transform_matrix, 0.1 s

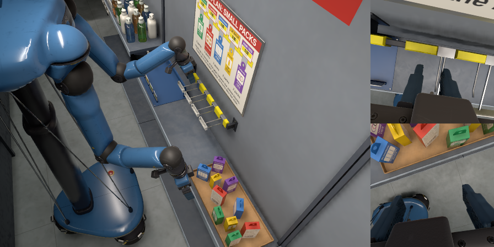R 377 -460 987, 29 -3 -96, -10 -99 0, 94. L 586 52 1062, 35 1 -94, 4 -100 0, 30. Base. Camera 141 -951 1988, 26 60 -76, 94 -35 4
right matrix: 0.952 -0.101 0.287 0.377 -0.097 -0.995 -0.029 -0.460 0.289 -0.001 -0.957 0.987; gripper: 0.094
left matrix: 0.937 0.043 0.347 0.586 0.042 -0.999 0.011 0.052 0.347 0.004 -0.938 1.062; gripper: 0.030
base: 0.000 0.000 0.000

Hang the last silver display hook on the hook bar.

right matrix: 0.952 -0.101 0.287 0.377 -0.097 -0.995 -0.029 -0.459 0.289 0.000 -0.957 0.987
left matrix: 0.939 0.043 0.341 0.577 0.039 -0.999 0.017 0.096 0.341 -0.003 -0.940 1.060
